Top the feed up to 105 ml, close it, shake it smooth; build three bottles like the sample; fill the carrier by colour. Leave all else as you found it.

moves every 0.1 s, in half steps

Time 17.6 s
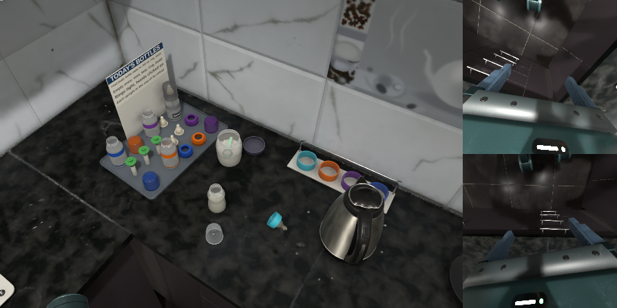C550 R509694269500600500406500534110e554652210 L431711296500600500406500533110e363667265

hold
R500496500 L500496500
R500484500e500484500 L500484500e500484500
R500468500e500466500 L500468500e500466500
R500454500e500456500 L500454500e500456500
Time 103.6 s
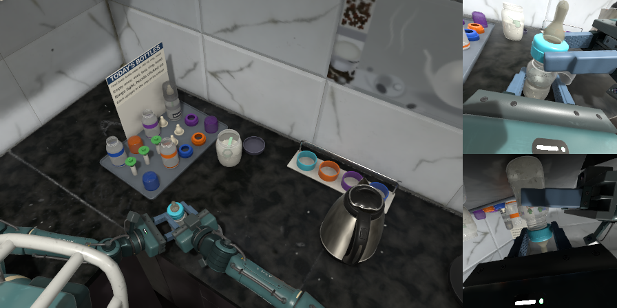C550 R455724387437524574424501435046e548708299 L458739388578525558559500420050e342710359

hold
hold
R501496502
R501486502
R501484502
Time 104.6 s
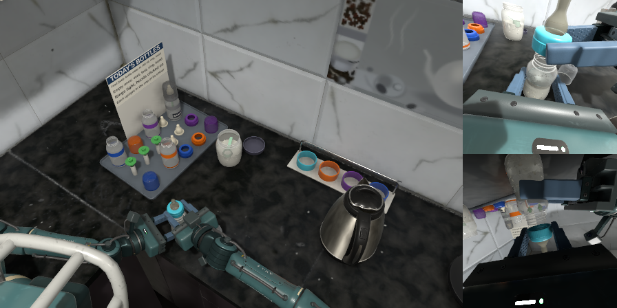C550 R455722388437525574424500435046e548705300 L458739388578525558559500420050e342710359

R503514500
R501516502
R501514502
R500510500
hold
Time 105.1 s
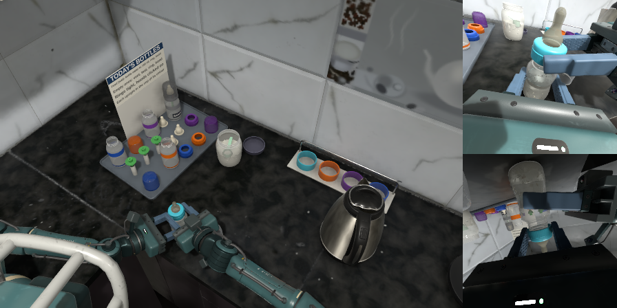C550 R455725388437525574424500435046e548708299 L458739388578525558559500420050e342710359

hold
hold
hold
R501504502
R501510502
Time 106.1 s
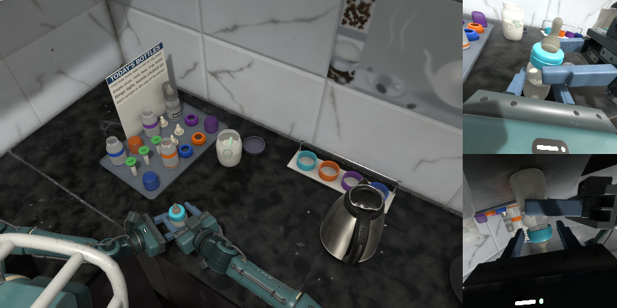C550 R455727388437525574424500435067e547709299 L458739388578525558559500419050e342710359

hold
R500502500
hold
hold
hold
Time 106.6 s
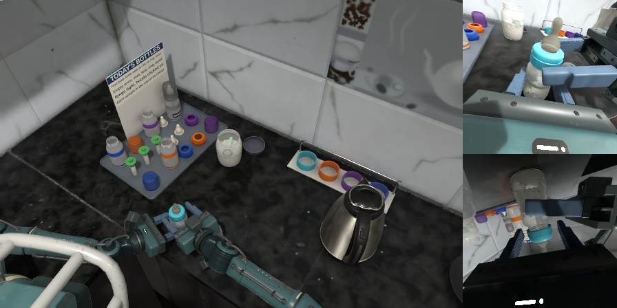C550 R455727388437525573424500435068e547709299 L458739388578525558559500419050e342710359

R510484490497502500500
R520466477494502499500
R533460464479504499500
R541468455460508498500
R548476447448514495500
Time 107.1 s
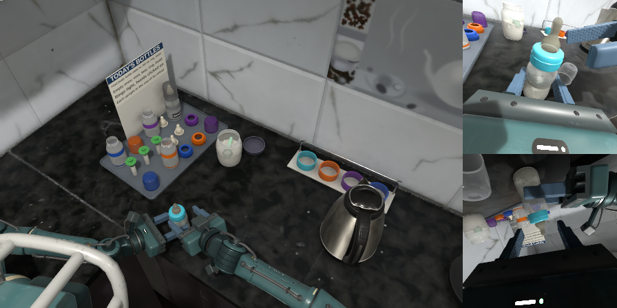C550 R463719379441540570421488440068e554694296 L458739388578525558559500419050e342710359

R549482446442518495500e520370484 Le501498502
R531478465444518493500
R509470493448520492500
R488468514447524491500
R478466527443530489500
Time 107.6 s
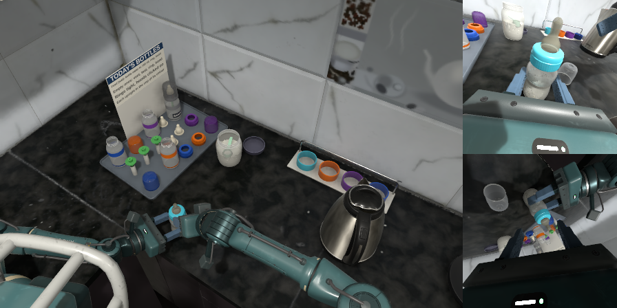C550 R467712375457575551410470469068e552667300 L458739387578525558559500420050e342710359

R472468532442534485500
R469472535444536481500
R467484539448538480500
R465500540451538477500
R472530532456538476500e375494561
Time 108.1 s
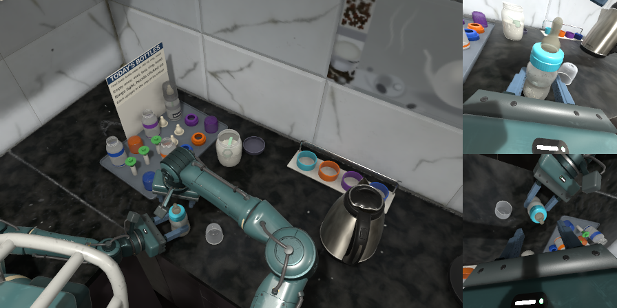C550 R458708384485597517403483514068e523654321 L458739387578525558559500420050e342710359

R482556522463534476500
R495560509474526480500
R500550503484518487500
R503528500492510493500
hold
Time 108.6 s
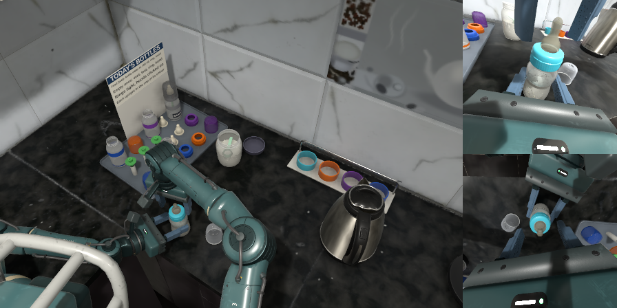C550 R456720386500600499406500534068e505659329 L458739388578525558559500420050e342710359

hold
hold
hold
hold
hold
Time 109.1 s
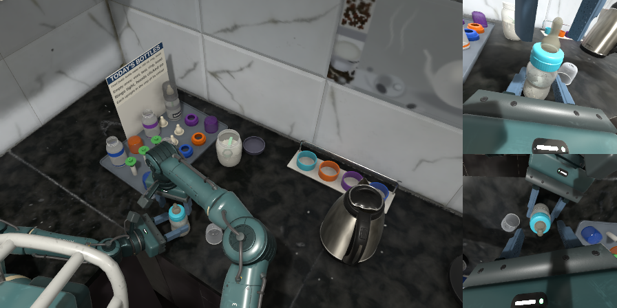C550 R456720386500600500406500533068e505660329 L458739388578525558559500420050e342710359

R500502503
hold
R501502502
hold
hold
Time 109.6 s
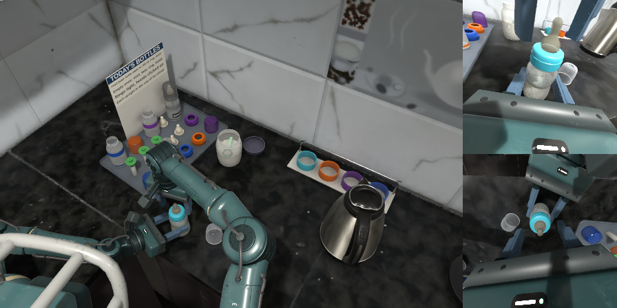C550 R457720386500600500406500533068e505660329 L458739388578525558559500420050e342710359

R500516500
R500530500
R500536500
R500532500
R500520500
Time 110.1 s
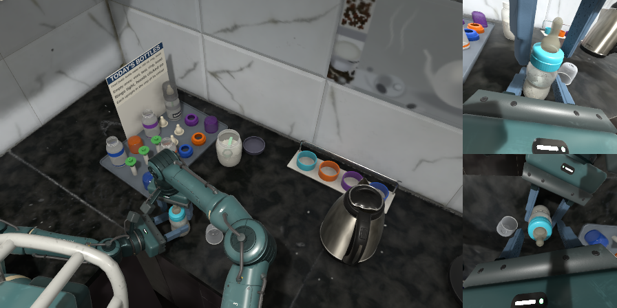C550 R456727386500600500406500533068e505663330 L458739388578525558559500420050e342710359

R500508500
hold
R500500500500500500492
hold
R501500502500500500492
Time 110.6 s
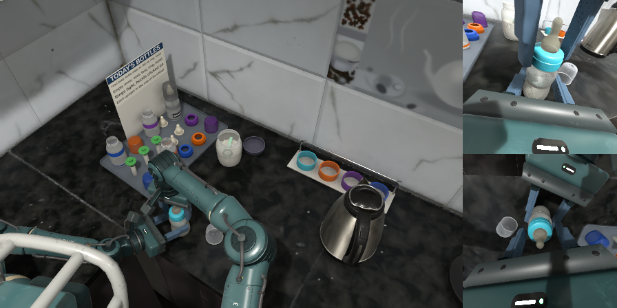C550 R456727386500600500406500533056e505664330 L458739388578525558559500420050e342710359

R501500502500500500492
R500500500500500500492
R500500500500500500492
R500500500500500500492
L498510501
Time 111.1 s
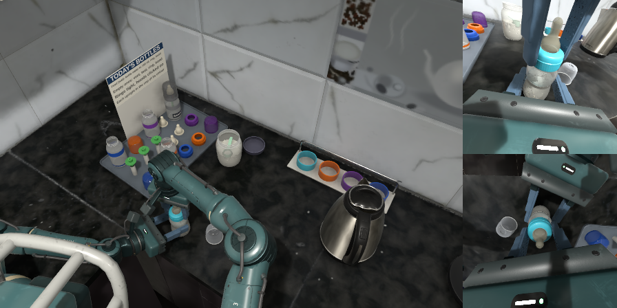C550 R456727386500600500406500533045e505664330 L458739387578525558559500420050e342710359

hold
R501500502500500500492
hold
hold
R500502500
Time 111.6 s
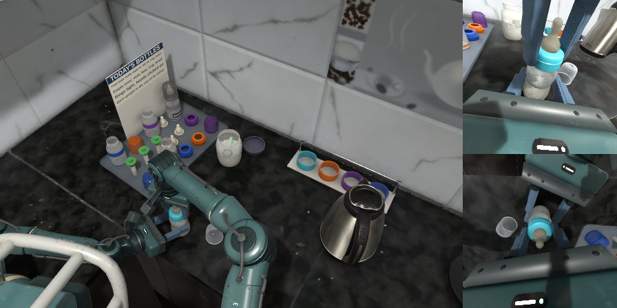C550 R456727386500600500406500533045e505664330 L458739387578524558559500419050e342710359

R500502500500504500500
R501504502500520500500e497494500
R501504502500540500500
R501504502500562500500
R500504500500580500500e496490498
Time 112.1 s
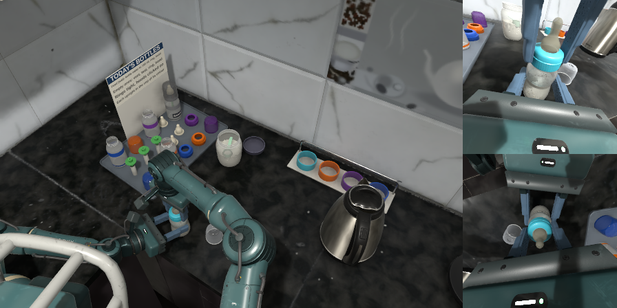C550 R456727386500600500423500564045e505662330 L458739387578524557559500419050e342710359

R500504500500588500500
R500504500500588500500
R501504502500588500500e493488498
R501504502500588500500
R500504500502588499500
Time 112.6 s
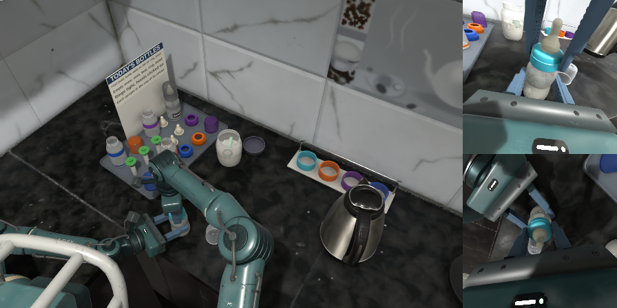C550 R456728386499600500494500600045e503659329 L458739387578524557559500419050e342710359

R500504500502586499500
R501504502500572500500e492488499
R501504502500554500500
R500504500502528499500
R500502500502510499500
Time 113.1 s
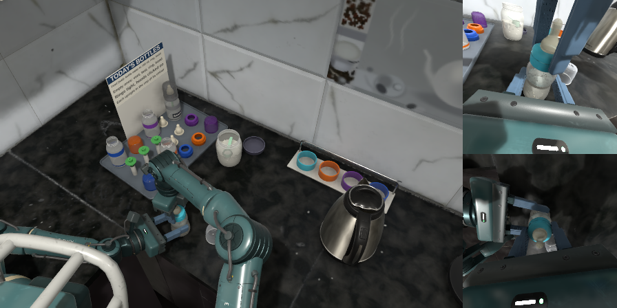C550 R456728386499600500542500591045e502657329 L458739387578524557559501419050e342710359

hold
hold
R501502502500498500523
hold
hold
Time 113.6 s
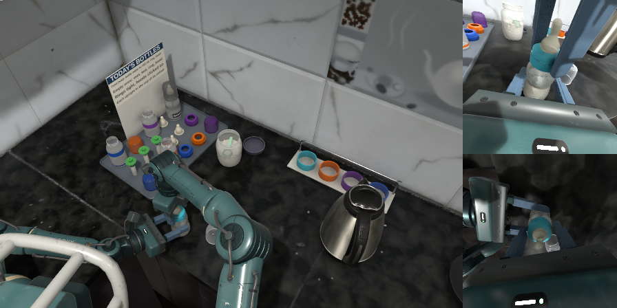C550 R456728386499600500542500591059e502657329 L458739388578524558559500419050e342710359

hold
hold
hold
R500502500500496500500
R500502500500476500500
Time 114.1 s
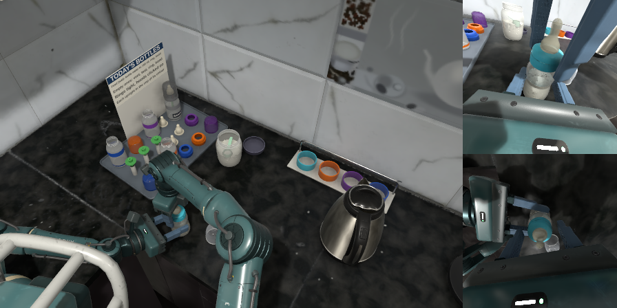C550 R456728386499600500539500592068e502657329 L458739388578524558559500419050e342710359

R500500500500450500500
R500500500500420500500
R500502500499400498500e502512503
R500502500499392498500
R500500503500390500500
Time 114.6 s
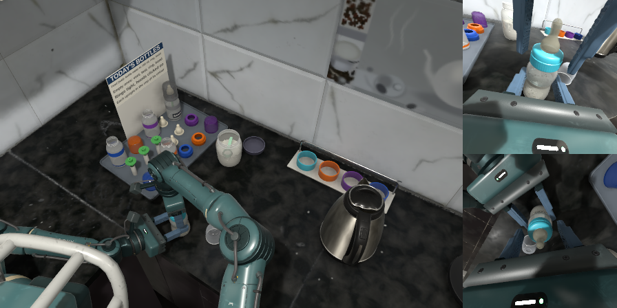C550 R456728386500600500459500591068e504660329 L458739388578524558559500419050e342710359

R501502502498388501500e507514502
R500502500498388501500
R500500500500390500500
R502500499500390500500e504508502
R501500502500388500500
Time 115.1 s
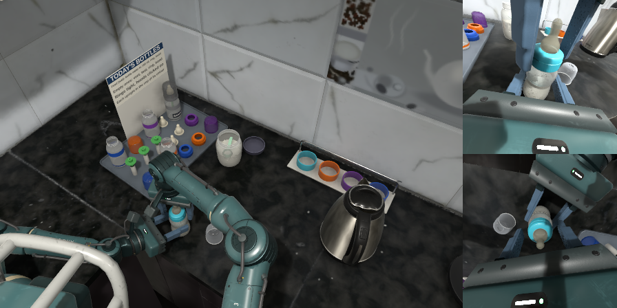C550 R457728386500600500401500511068e506664330 L458739388578524558559500419050e342710359

R501500502499388498500
R501502502497390500500e501512502
R501502502498390501500
R498500501500390500500
R500502500500390500500e501508502
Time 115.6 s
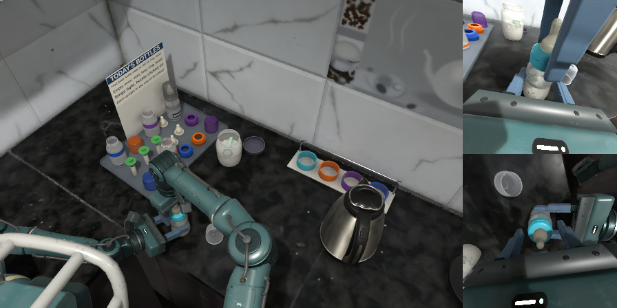C550 R457728386500600500439500421068e506667330 L458739388578524558559500419050e342710359

R500502503500388500500
R500500503500388500500
R501500502500390500500e501504502
R500500500497390500500
R498500501500388500500
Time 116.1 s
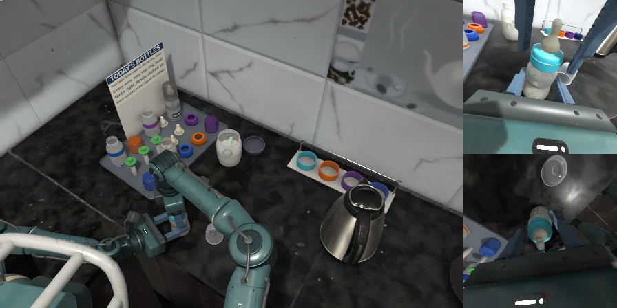C550 R457728386500600500536500407068e507669331 L458739388578524558559500419050e342710359

R498502501500388500500e501510502
R501502502500390500500
R498500501498394501500e500504500
R500500500498410501500
R500500500500432500500
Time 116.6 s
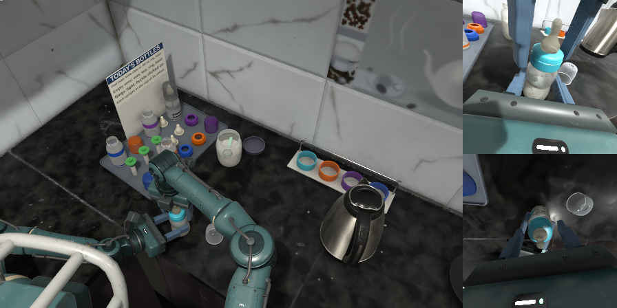C550 R456728386500600500596500472068e507671331 L458739388578524558559500419050e342710359

R501502502500462500500
R501502502500486500492
hold
R498500501500500500492
R498500501500502500492
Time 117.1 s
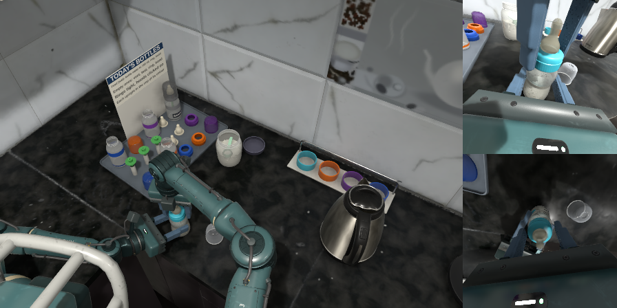C550 R456728386500600500599500484053e507672331 L458739388578524558559500419050e342710359

R500500500500502500492
R501500502500500500492
R501500502500500500492
hold
R500500503500500500492
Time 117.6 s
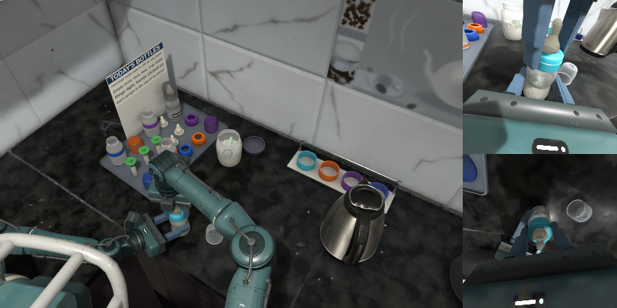C550 R456728386500600500599500483045e507672331 L458739388578524558559500419050e342710359

hold
hold
R501500502500524500500
R501500502502552499500e500494500
R501500502502578499500
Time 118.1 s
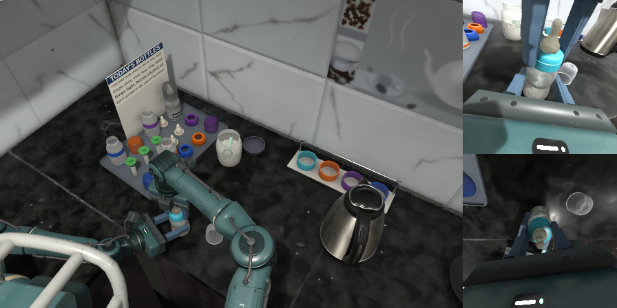C550 R456728386500600500591500459045e507671331 L458739388578524557559500419050e342710359

R501500502502598499500e497488500
R501500502500606500500
R501500502500608500500
R501500502502608499500e497490500
R501502502502608499500
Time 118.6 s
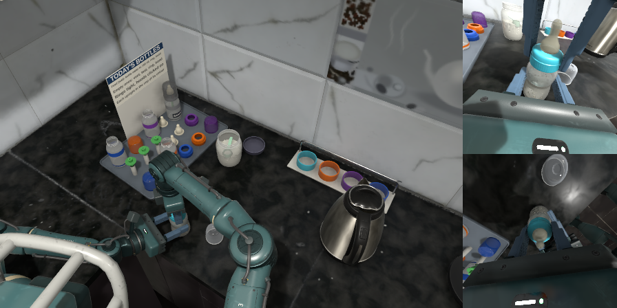C550 R456728386500600500517500401045e507670331 L458739388578524557559500419050e342710359

R501502502502608499500e497490500
R501502502502608499500
R503502500502608499500e497488500
R503502500502608499500
R502502499500608497500
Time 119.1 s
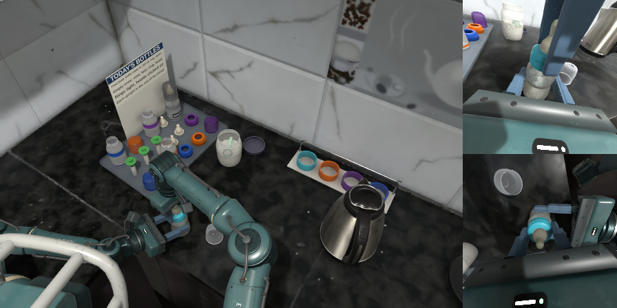C550 R456728386499600500426500432045e507667330 L458739388578524557559500419050e342710359

R502502499500608497500e494486499
R502502499500608497500
R500502500500608497500
R500502500499608498500e493486498
R502502499499608498500
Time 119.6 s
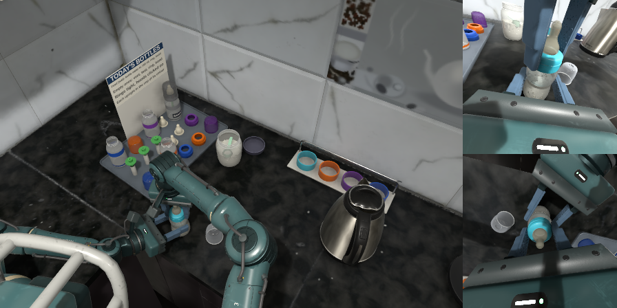C550 R456729386499600500403499526045e506665330 L458739388578525557559500419050e342710359

R500502500500608497500
R500502500499608498500e490484497
R500502500499608498500
R500502500499608498500
R500502500499608498500
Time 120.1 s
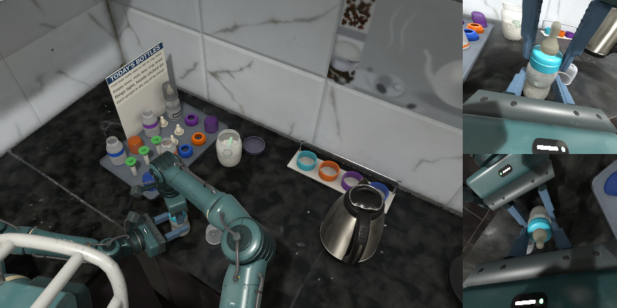C550 R456729386499600500469499595045e504661329 L458739388578525557559500419050e342710359

R500502500499606498500e490486497
R500502500499590498500
R500502500499568498500
R500502500500538500500
hold
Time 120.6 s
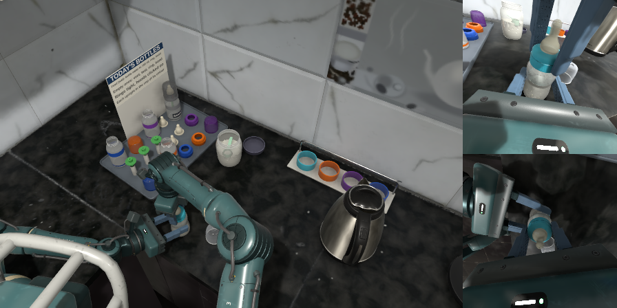C550 R456729386500600500527500596045e503659329 L458740387579525557558501419049e342710359

hold
R501502502500504500523
hold
hold
hold
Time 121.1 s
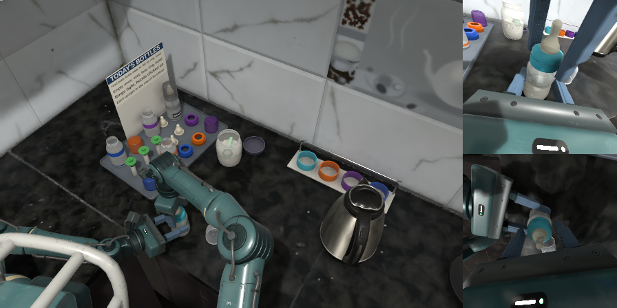C550 R456729386500600500529500596067e503659329 L458740387578525557559500419049e342710359

hold
hold
hold
hold
R500476500
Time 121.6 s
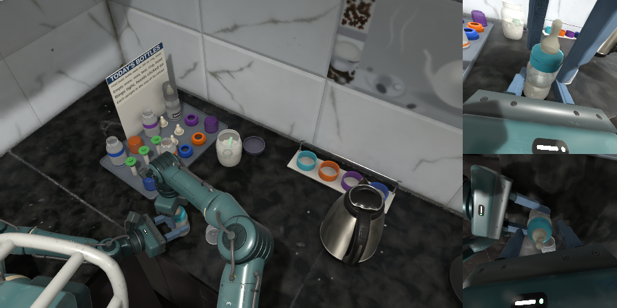C550 R456729386500600500529500596068e503659329 L458740387578525557559500419049e342710359

R500452500
R500442500e495470491
R500442500498498501504e493470491
R502442499498494501500
R509444498500488500500
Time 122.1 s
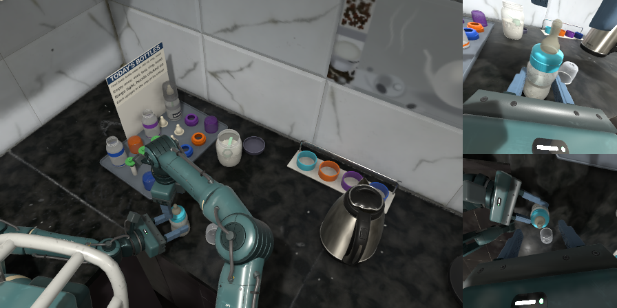C550 R457713386499600500526500597072e502652327 L458740387578525557559500419049e342710359

R529464495500478500500
R550486489500468500500
R568506482499454498500
R575520479499440498500
R572540481498432501500e568518482
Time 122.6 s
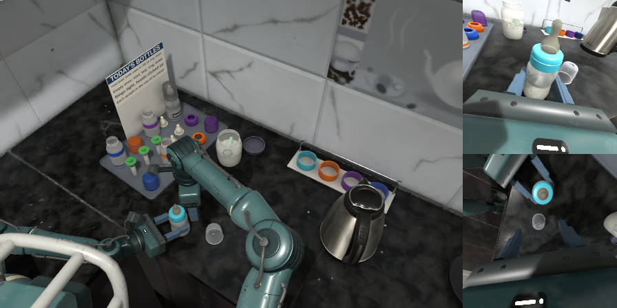C550 R472712382500600500485500599072e515651323 L458740387578525557559500419049e342710359

R562558484498430501500e557526485
R544574488500434500500e542538495
R527582492500440500500e530542499
R513572497499456498500
R506552498499472498500
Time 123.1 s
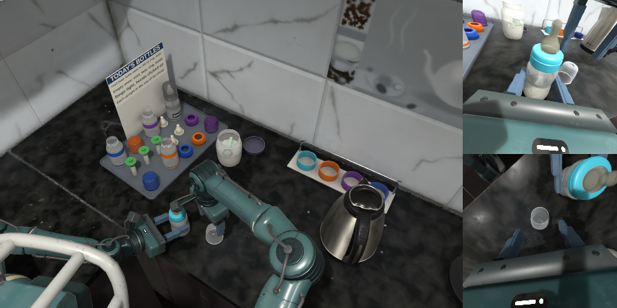C550 R481731380500600500438500578072e526660321 L458740387578525557559500419049e342710359

R500528500500486500500
hold
R501500502
hold
hold
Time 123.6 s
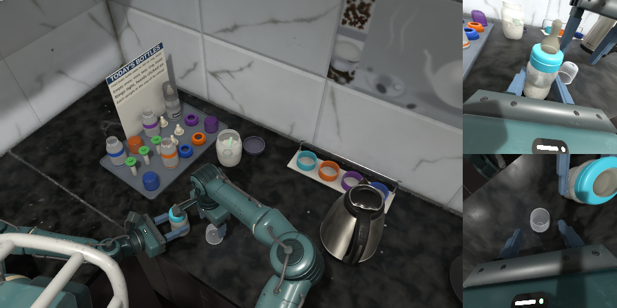C550 R481733380500600500435500576072e526662322 L458740387578525557559500419049e342710359

hold
R500520500
R501538502
R501548502
R501544502
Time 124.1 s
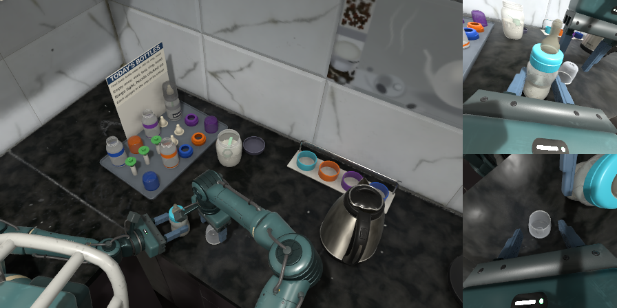C550 R481741380500600500435500576072e526666323 L458740387578525557559500419049e342710359

R500540500
R500532500
R500520500
hold
hold
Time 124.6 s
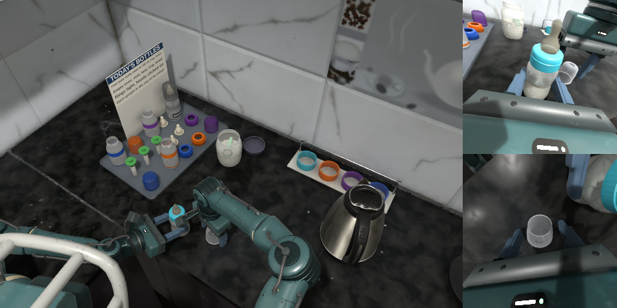C550 R481746380500600500435500576072e526670324 L458740387578525557559500419049e342710359

R500500500500500500496
hold
R500500500500500500496
hold
R500500500500500500496
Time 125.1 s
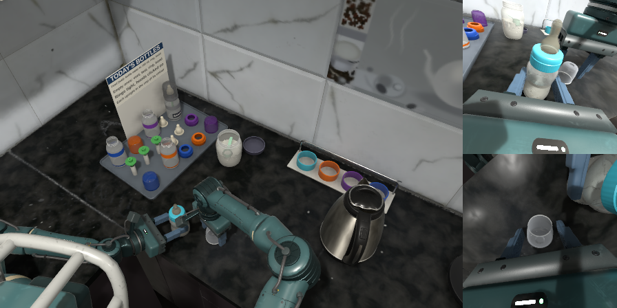C550 R481746380500600500435500576062e526669323 L458740387578525557559500419049e342710359

hold
R501500502500500500496
hold
R500500500500500500496
hold
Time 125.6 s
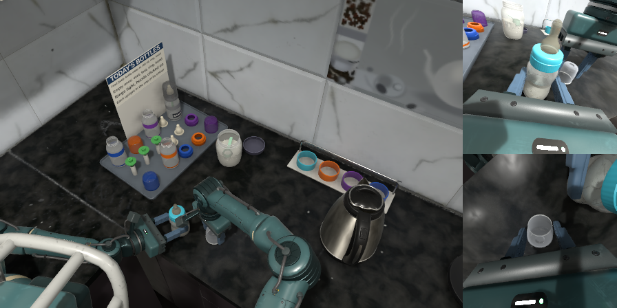C550 R481746380500600500435500576054e526669323 L458740387578525557559500419049e342710359

R498500501500500500496
hold
R500502500500500500496
hold
hold
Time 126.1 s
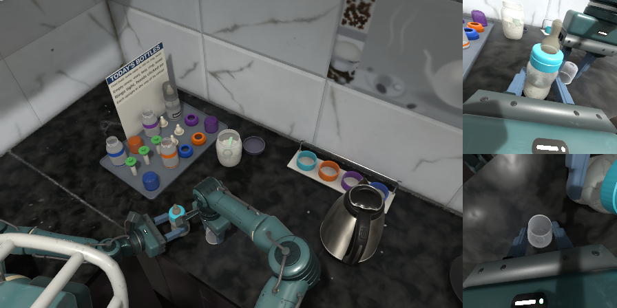C550 R481746380500600500435500576048e526669323 L458740387578525557559500419049e342710359

R500500500500500500496
hold
R501500502500500500496
hold
R500496500500500500496
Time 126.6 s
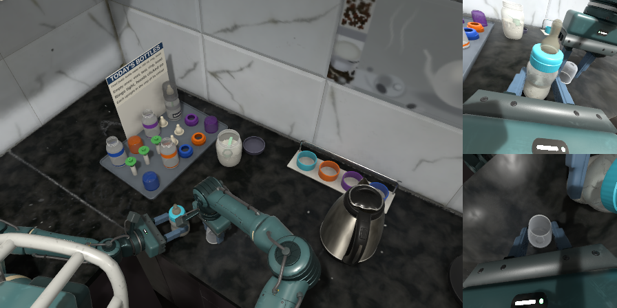C550 R481746380500600500435500576045e526669323 L458740387578525557559500419049e342710359

R500476500498498501500e499484498
R498452501500494500506e501472494
R497424502500482500500e498462494
R496404501500470500500e499452488
R488390504500458500500
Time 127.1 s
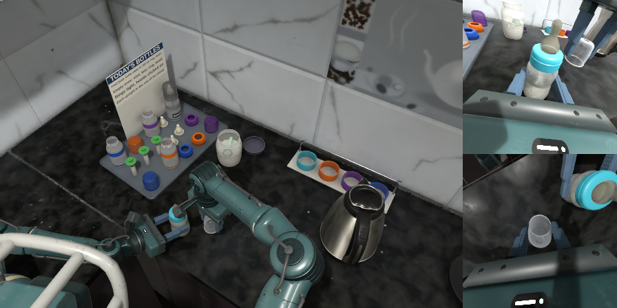C550 R481728380500600501423500564044e526661322 L458740387578525557559500419049e342710359

R479388506497448500500
R465398510497446500506
R450414514500448500500
R430448517500454500500e438482518
R419480520500462500500e429496526
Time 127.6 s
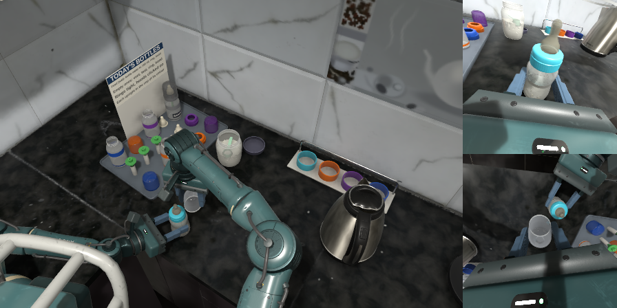C550 R467706383500600500403500523044e515653324 L458740388578525558559500420049e342710359

R426504520500470500500e433508525
R441520516500478500500
R465536510500486500500
R487548506
R498550501501498502500
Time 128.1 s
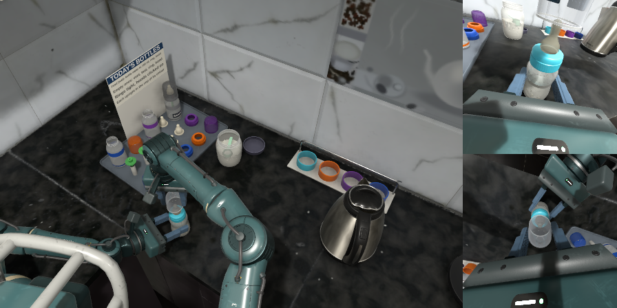C550 R456714386500600499400500508044e504658329 L458740387578525557559500419049e342710359

R502544499
R500526500
R500510500500500500506
hold
R501500502500500500506
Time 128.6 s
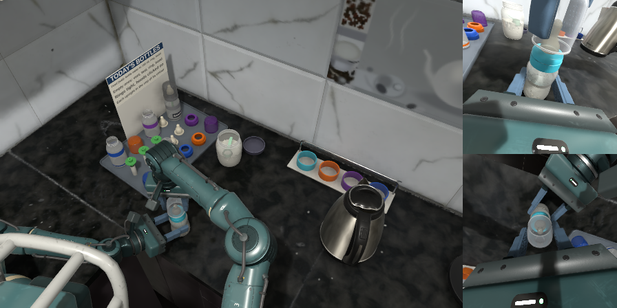C550 R456719386500600500400500508048e506661329 L458740387578525557559500419049e342710359

hold
R500500500500500500506
hold
hold
hold
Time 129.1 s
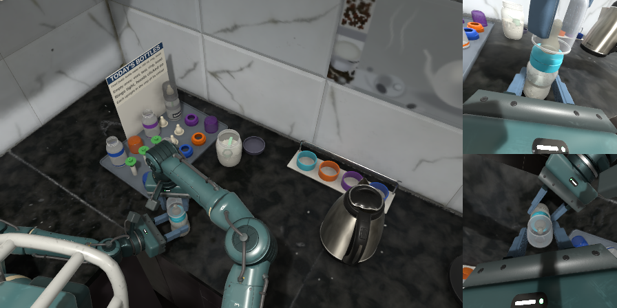C550 R456719386500600500400500508049e506661329 L458740387578525557559500419049e342710359

hold
R493502498507500489500
R489504496514500479500
R488506494516500475500e472472497
R495508497514500479500
